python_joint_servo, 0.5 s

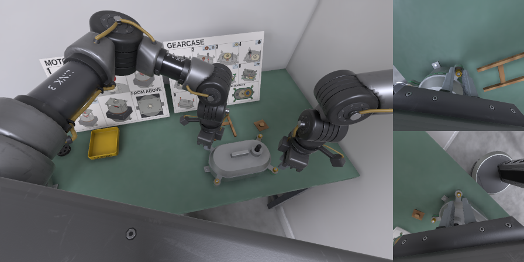R joints 97 31 -115 129 -70 -9 109, 395 -216 133, 1 0 -100, -97 23 -1, 20. L joints 87 3 -110 98 -70 -6 83, 447 31 76, 0 0 -100, 98 -21 0, 19. Torso joints 840. Base. Head 11 57. Camera 119 13 672, 53 10 -84, 19 -98 0
right.servo_j([1.691, 0.543, -2.004, 2.260, -1.220, -0.157, 1.898])
right.gripper.move(0.020)
left.servo_j([1.518, 0.051, -1.928, 1.708, -1.219, -0.102, 1.440])
left.gripper.move(0.019)
torso.move(0.840)
base.move(0.000, 0.000, 0.000)
head.move(0.190, 0.999)

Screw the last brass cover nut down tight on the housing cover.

left.servo_j([1.516, 0.052, -1.924, 1.705, -1.223, -0.101, 2.447])
